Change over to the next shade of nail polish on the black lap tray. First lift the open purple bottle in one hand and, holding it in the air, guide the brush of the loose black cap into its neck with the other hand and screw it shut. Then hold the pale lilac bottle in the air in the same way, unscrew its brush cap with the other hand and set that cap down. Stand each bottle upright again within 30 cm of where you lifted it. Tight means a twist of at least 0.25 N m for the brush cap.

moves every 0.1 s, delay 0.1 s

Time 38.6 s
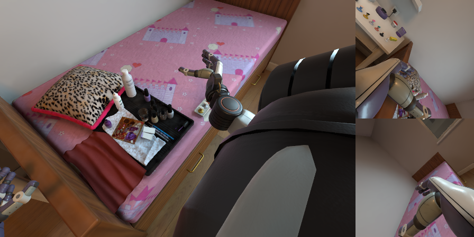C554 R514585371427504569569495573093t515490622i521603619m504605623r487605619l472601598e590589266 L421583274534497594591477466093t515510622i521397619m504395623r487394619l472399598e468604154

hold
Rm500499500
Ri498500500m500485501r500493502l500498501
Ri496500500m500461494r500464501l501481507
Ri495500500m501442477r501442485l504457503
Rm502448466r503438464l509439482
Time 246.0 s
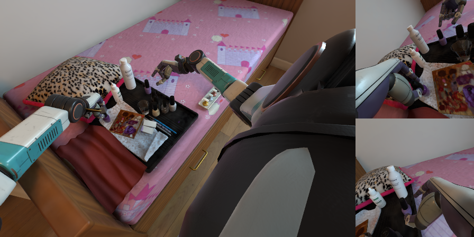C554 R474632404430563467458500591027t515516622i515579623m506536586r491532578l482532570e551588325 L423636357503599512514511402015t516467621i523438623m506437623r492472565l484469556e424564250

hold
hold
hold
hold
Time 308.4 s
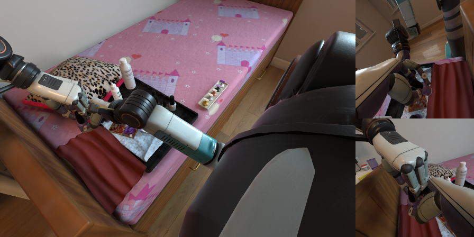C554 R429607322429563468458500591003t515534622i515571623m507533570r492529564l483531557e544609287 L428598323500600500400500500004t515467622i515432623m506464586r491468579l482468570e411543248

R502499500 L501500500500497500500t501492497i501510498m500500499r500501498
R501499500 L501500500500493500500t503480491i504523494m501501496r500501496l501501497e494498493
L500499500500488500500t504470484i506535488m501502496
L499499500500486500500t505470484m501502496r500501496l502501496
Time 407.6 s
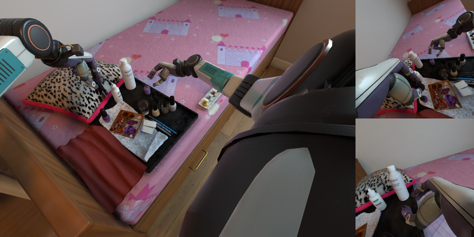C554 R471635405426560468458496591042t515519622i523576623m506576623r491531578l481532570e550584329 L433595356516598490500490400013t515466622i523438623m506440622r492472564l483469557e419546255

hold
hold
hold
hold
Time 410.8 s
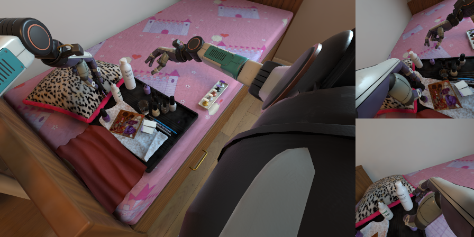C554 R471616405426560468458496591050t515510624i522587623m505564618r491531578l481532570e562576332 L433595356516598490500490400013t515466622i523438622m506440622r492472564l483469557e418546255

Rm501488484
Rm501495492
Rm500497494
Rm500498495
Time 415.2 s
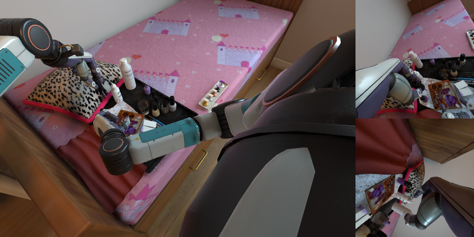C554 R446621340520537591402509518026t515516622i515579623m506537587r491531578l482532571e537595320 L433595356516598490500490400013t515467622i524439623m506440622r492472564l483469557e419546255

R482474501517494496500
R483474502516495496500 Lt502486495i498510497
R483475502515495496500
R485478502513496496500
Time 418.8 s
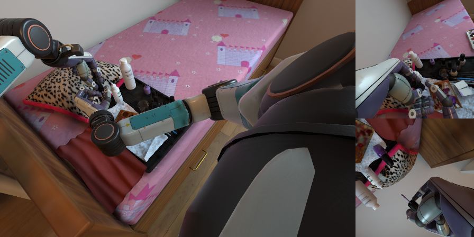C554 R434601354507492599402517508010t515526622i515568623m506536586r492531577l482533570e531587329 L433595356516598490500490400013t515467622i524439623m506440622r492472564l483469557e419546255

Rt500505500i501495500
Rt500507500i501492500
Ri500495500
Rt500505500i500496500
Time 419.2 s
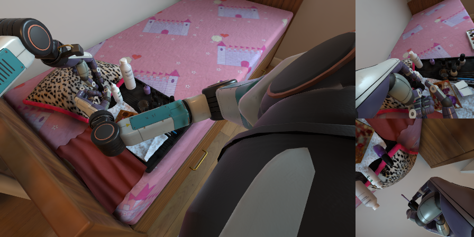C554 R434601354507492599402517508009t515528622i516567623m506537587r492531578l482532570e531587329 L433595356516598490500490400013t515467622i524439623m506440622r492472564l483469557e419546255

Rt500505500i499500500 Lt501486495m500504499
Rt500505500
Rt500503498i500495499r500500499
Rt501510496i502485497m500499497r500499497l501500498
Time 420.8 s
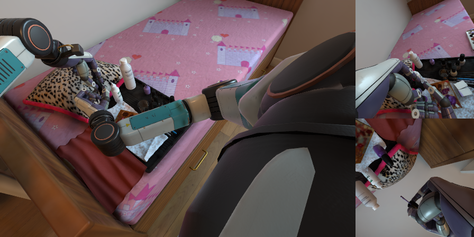C554 R434601354507492599402517508000t515532622i516561622m507532574r492528568l484530559e531587329 L433595356516598490500490400012t514467622i524439622m506440622r492472564l483469557e419546255

Lt504479492
hold
Lm500508496
Rt504524490m500500499r500501498
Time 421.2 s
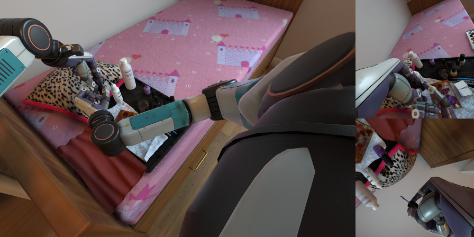C554 R434601354507493599402517508000t515532622i516561622m507532571r492528566l483531557e531587329 L433595356516598490500490400012t514466622i523439623m506440622r492472564l483469557e419546255

hold
hold
hold
hold
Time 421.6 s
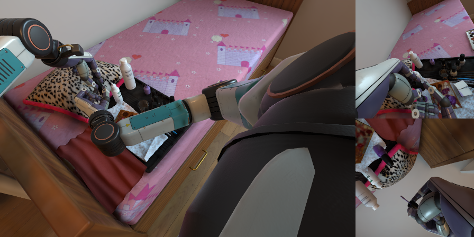C554 R434601354507493599402517508000t515532622i516561622m507532570r492529565l483531557e531587329 L433595356516598490500490400012t515466622i524439623m507440622r492472564l483469557e419546255

hold
hold
hold
hold
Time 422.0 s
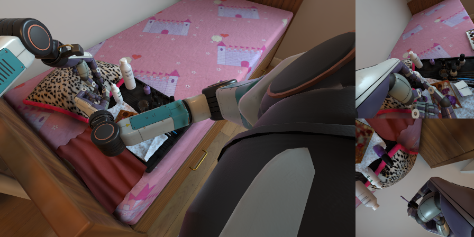C554 R434601354507492599402517508000t515532622i516561622m507532570r492529565l483531557e531587329 L433595356516598490500490400012t515466622i524439623m507440622r492472564l483469557e419546255

hold
hold
hold
Rt505525489i503480493r499500498
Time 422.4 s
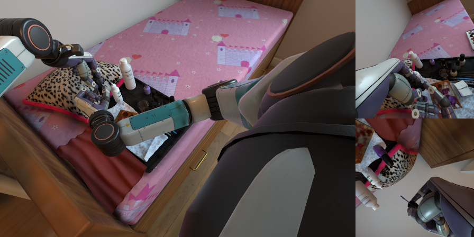C554 R434601354507492599402517508000t515532622i516561622m507532570r492529565l483531557e531587329 L433595356516598490500490400012t515466622i524439623m507440622r492472564l483469557e419546255

hold
hold
Rt504522491i504477493
hold
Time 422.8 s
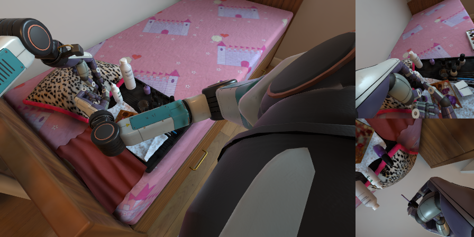C554 R434601354507492599402517508000t516534621i516563622m507532570r492528565l483531557e531587329 L433595356516598490500490400012t514467622i523439623m507440622r492472564l483469557e419546255

hold
hold
hold
hold
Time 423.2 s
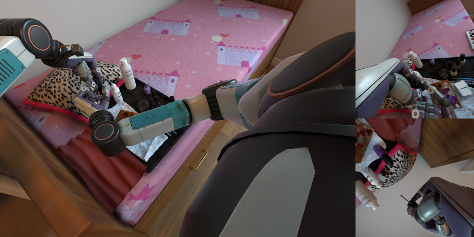C554 R434601354507492599402517508000t516533622i517562622m507532570r492528565l483531557e531587329 L433595356516598490500490400012t514466622i523439623m507440622r492472564l483469557e419546255

hold
hold
hold
hold
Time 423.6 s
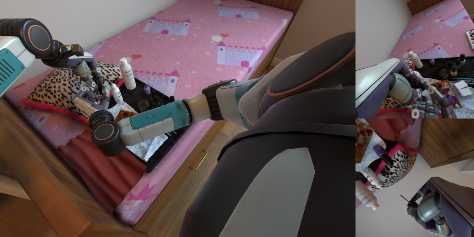C554 R434601354507492599402517508000t516533622i517562622m507532570r492528565l483531557e531587329 L433595356516598490500490400012t514466622i523439623m507440622r492472564l483469557e419546255

hold
hold
hold
hold
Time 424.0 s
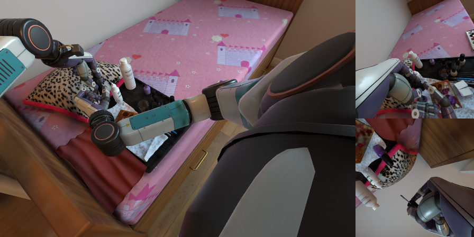C554 R434601354507492599402517508000t516533622i518562622m507532570r492528565l483531557e531587329 L433595356516598490500490400012t514466622i523439623m507440622r492472564l483469557e419546255

hold
hold
hold
hold
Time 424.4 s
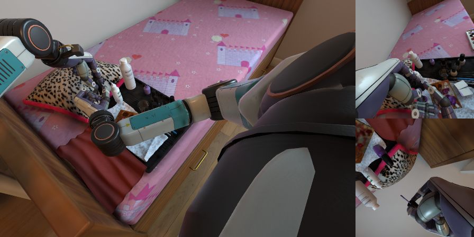C554 R434601354507492599402517508000t516533622i517562622m507532570r492528565l483531557e531587329 L433595356516598490500490400012t514466622i523439623m507440622r492472564l483469557e419546255

hold
hold
hold
hold
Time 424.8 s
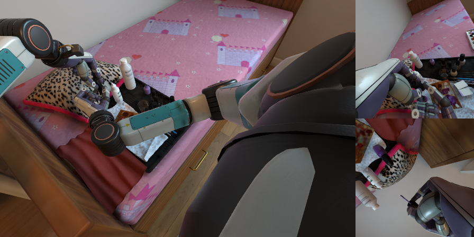C554 R434601354507492599402517508000t516533622i517562622m507532570r492528565l483531557e531587329 L433595356516598490500490400012t514466622i523439623m507440622r492472564l483469557e419546255

hold
hold
Lt505479492
hold
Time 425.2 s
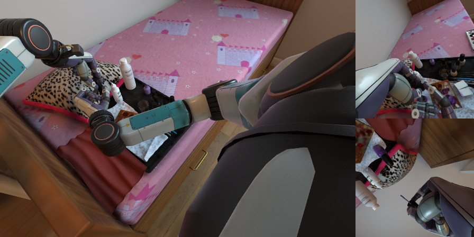C554 R434601354507492599402517508000t516533622i517562622m507532570r492528565l483531557e531587329 L433595356516598490500490400012t514466622i523439623m507440622r492472564l483469557e419546255

hold
hold
hold
Lt504484494i498511497m499506497
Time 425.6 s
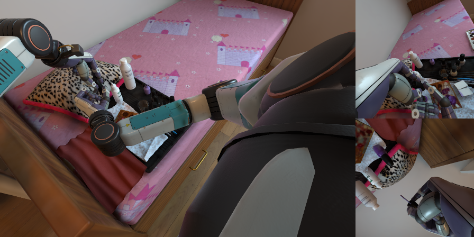C554 R434601354507492599402517508000t516533622i518562622m507532570r492528565l483531557e531587329 L433595356516598490500490400012t515466622i524439623m507440622r492472564l483469557e419546255

Lt501495498i499504499m500502499r500500499l500500501
Rt505523490 Lt500501500i500499500m500499500r500500499l499500500e499495500
Lr500500499l501500500
Lt500501500i500499500m500499500r499500500l501500500
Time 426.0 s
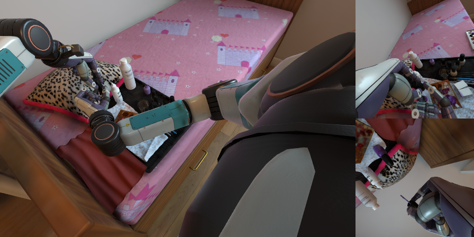C554 R434601354507492599402517508000t517533622i518562622m507532570r492528565l483531557e531587329 L433595356516598490500490400014t515468622i524438623m507439622r492472564l483469557e418546255

Lm500499500r500500501l501500500
Lt500503500i500498500m500497500r500500501
Lt500506500i500494500m500493500r500500503l500500502
Lt500509500i499489500m500490501l500500508
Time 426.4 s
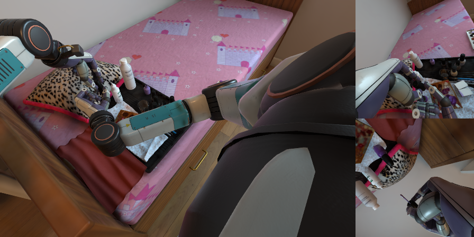C554 R434601354507492599402517508000t518533622i518561622m507532570r492528565l483531557e531587329 L433595356516598490500490400018t515469622i524436623m507437622r492472565l483469556e418545255

Rt501524490i502479493 Lt500509500i500490500m500489501r500498507l500500506
Li500494500m500493501r500498506l500499509
Lm500497500r500499504l500499506
Lr499499503
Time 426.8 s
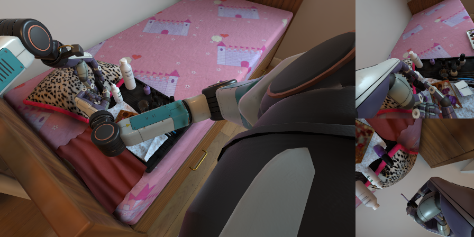C554 R434601354507492599402517508000t518533622i517562622m507532570r492528565l483531557e531587329 L433595356516598490500490400038t515479622i524425623m507426623r492470572l483469563e418545255

Lr499499503l500499504
Lr500499503l500499502
L500499500r500499503l500499502
Ll500499502e498495500
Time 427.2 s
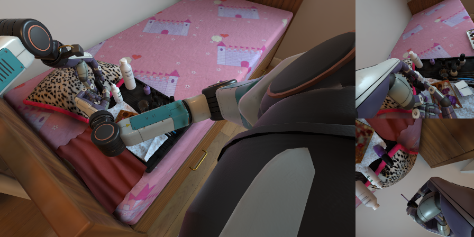C554 R434601354507492599402517508000t518533622i517562622m507532570r492528565l483531557e531587329 L433595356516598490500490400040t515480622i524425623m507425623r491469577l482468568e418545255

hold
L500497500l500500502e498493500
L499488501e498488501
L497480501e498485501
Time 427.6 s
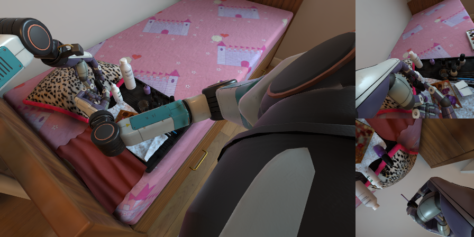C554 R434601354507492599402517508000t518533622i517562622m507532570r492528565l483531557e531587329 L433595356516598490500490400040t515480622i524425623m507425623r491468578l482467570e418543255

L496476501e498485502
L496475502e499486502
L497478502e500487502
R501499500 L498482502e501487502
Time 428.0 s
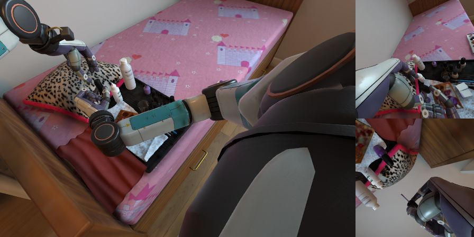C554 R434601354507492599402517508000t518533622i517562622m507532570r492528565l483531557e531587329 L431585357516598490500490400040t515480622i524425623m507425623r491468579l482468570e417536255

L499490501e501492502
hold
hold
L500499499
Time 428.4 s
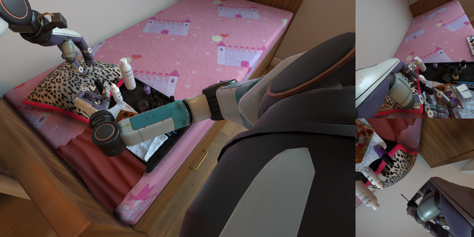C554 R435601354507492599402517508000t518533622i517562622m507532570r492528565l483531557e531587329 L431580357516598490500490400040t515480622i524425623m507425623r491468579l482468570e417533256

hold
hold
hold
hold
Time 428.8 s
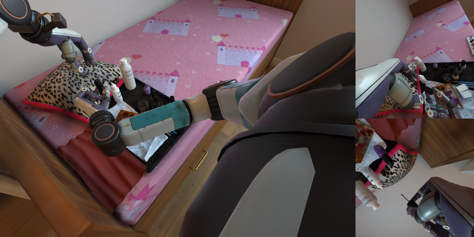C554 R435601354507492599402517508000t518533622i517562622m507532570r492528565l483531557e531587329 L431580357516598490500490400040t515480622i524425623m507425623r491468579l482468570e417533256

hold
hold
hold
hold
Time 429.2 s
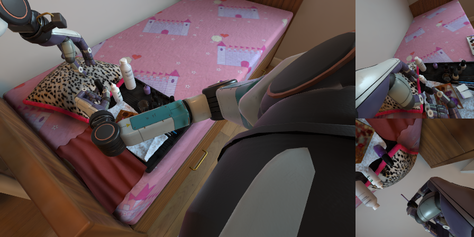C554 R435601354507492599402517508000t518533622i517562622m507532570r492528565l483531557e531587329 L431580357516598490500490400040t515480622i524425623m507425623r491468579l482468570e417533256

hold
hold
hold
hold
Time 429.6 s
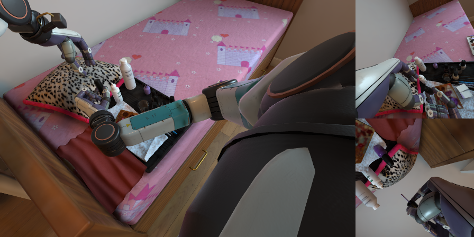C554 R435601354507492599402517508000t518533622i517562622m507532570r492528565l483531557e531587329 L431580357516598490500490400040t515480622i524425623m507425623r491468579l482468570e417533256

hold
hold
hold
hold
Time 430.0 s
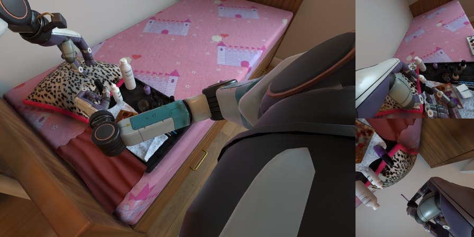C554 R435601354507492599402517508000t518533622i517562622m507532570r492528565l483531557e531587329 L431580357516598490500490400040t515480622i524425623m507425623r491468579l482468570e417533256

hold
hold
hold
hold
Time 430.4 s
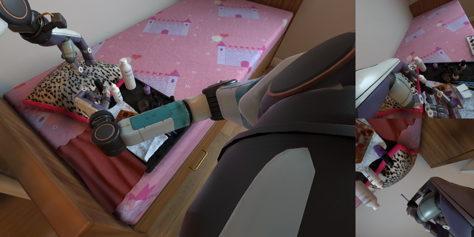C554 R435601354507492599402517508000t518533622i517562622m507532570r492528565l483531557e531587329 L431580357516598490500490400040t515480622i524425623m507425623r491468579l482468570e417533256

hold
hold
hold
hold
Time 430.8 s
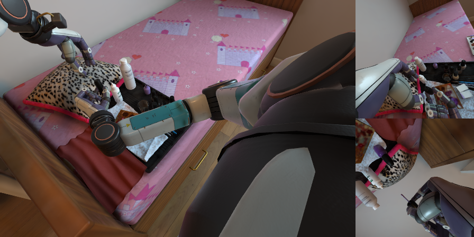C554 R435601354507492599402517508000t518533622i517562622m507532570r492528565l483531557e531587329 L431580357516598490500490400040t515480622i524425623m507425623r491468579l482468570e417533256

hold
Rt501524490
hold
hold
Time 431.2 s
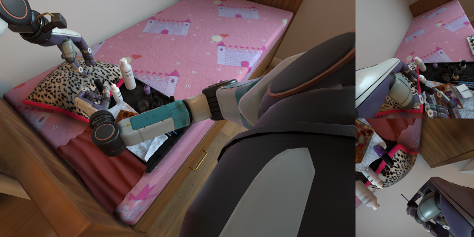C554 R435601354507492599402517508000t517533622i517562622m507532570r492528565l483531557e531587329 L431580357516598490500490400040t515480622i524425623m507425623r491468579l482468570e417533256

hold
R504510499498501501500
R508519499496503503500
R512514501492506505500
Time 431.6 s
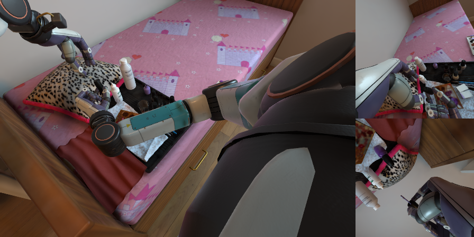C554 R435603354508494600402517509000t515533622i518562622m507532570r492528565l483531557e532588329 L431580357516598490500490400040t515480622i524425623m507425623r491468579l482468570e417533256

R514504503488509506500
R514499504486510507500
R514498504485510507500
R515498505485510506500t505523490e503499501
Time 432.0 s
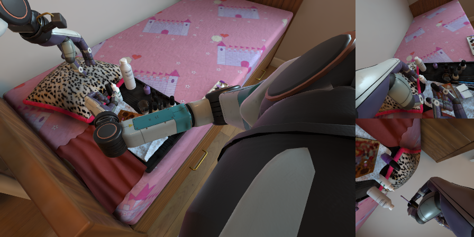C554 R441607355519511597402510518000t515533622i518562622m507532570r492528565l483531557e533590326 L431580357516598490500490400040t515480622i524425623m507425623r491468579l482468570e417533256

R515498505486511506500e503499502
R514497505487511507500
R514498505486510507500
R515498505486510507500
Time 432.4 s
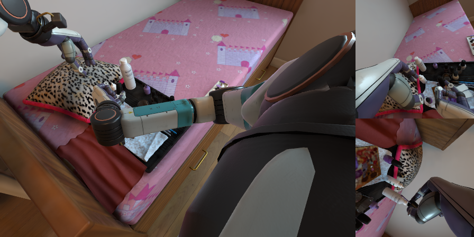C554 R448607357532535588405506532000t517533622i518562622m507532570r492528565l483531557e535590327 L431580357516598490500490400040t515480622i524425623m507425623r491468579l482468570e417533256

R515498505486510507500
R515498505486510507500
R516498506486510507500
R518499506486510507500
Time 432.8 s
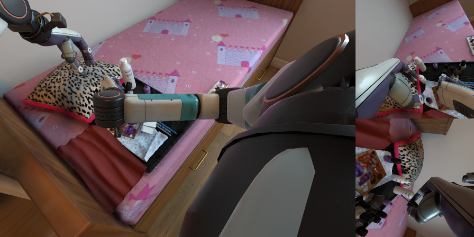C554 R456607359540559570412504546000t517533622i518562622m507532570r492528565l483531557e539590326 L431580357516598490500490400040t515480622i524425623m507425623r491468579l482468570e417533256

R520500505486509507500
R525503504486508508500
R531506502486507510500
R537509501486505511500
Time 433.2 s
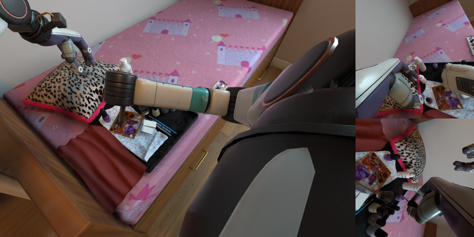C554 R465609360540575552417505556000t517533622i518562622m507532570r492528565l483531557e546589326 L431580357516598490500490400040t515480622i524425623m507425623r491468579l482468570e417533256

R541511500487504512500
R543512500487504512500
R544513500487503512500
R544514499487503513500
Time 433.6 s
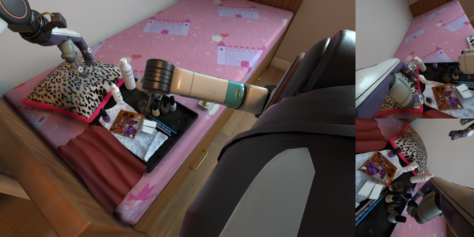C554 R482614360528591532420503560000t517533622i518562622m507532570r492528565l483531557e569583321 L431580357516598490500490400040t515480622i524425623m507425623r491468579l482468570e417533256

R544517499487503512500
R539525500488502510500
R533533500491502509500
R520537500495502505500
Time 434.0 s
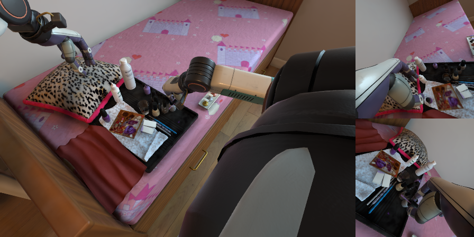C554 R499623359511599512422501563000t517533622i518562622m507532570r492528565l483531557e591574309 L431580357516598490500490400040t515480622i524425623m507425623r491468579l482468570e417533256

R507537500
R500531500500500500500
R500523499
R500512499
